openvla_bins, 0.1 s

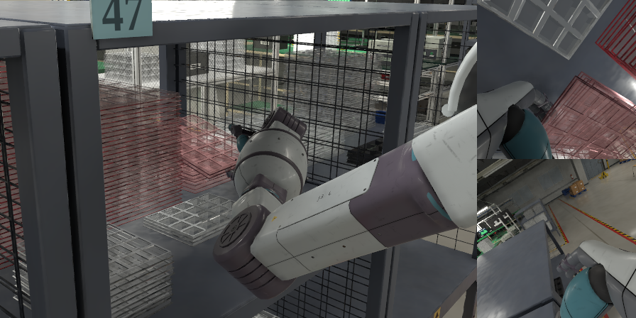R 401 -409 1109, -43 27 86, 89 -3 45, 119, tips 21 -14 152, 30 130 154, 6 130 155. L -15 -23 1469, -43 -31 85, 2 -94 -33, 100, tips 21 2 153, 30 -118 155, 6 -118 154. Camera 1363, 2 -96 -30

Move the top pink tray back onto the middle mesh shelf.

128 128 128 128 128 128 255 128 128 128 128 128 128 128 128 128 128 128 128 129 128 129 215 128 128 128 128 128 128 128 128 128
